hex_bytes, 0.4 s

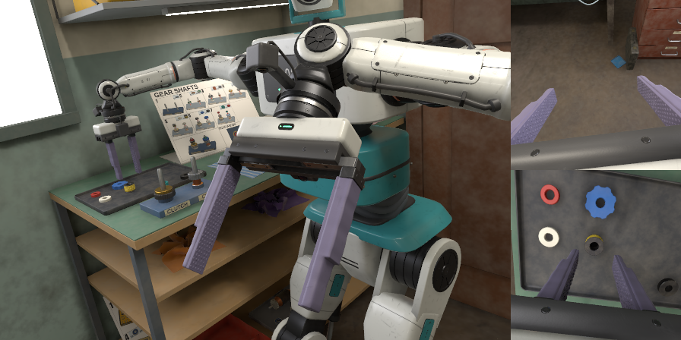R -449 361 1227, 1 100 0, 73 0 68, 54. L -37 219 343, -43 69 -58, -80 0 60, 128. Base. Camera 429, -4 31 95, 99 14 0

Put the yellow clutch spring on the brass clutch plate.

8787CC8AD8008008009AD800800800800800800000800800800
